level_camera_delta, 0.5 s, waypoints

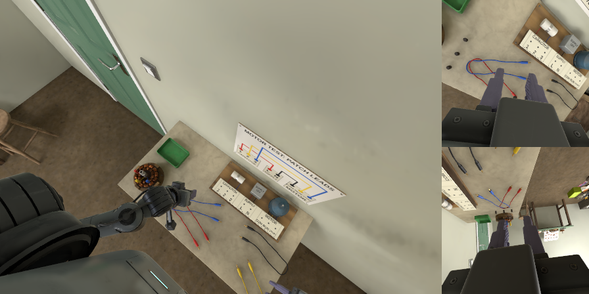R 172 818 -197, -64 70 32, -44 0 -90, 26. L -124 784 124, 25 93 27, 95 -19 -24, 37. Base. Head 39 68. Camera 1894, 0 93 37, 100 0 0

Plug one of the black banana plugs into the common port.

R500500500 L493504481480481458489 B500500500
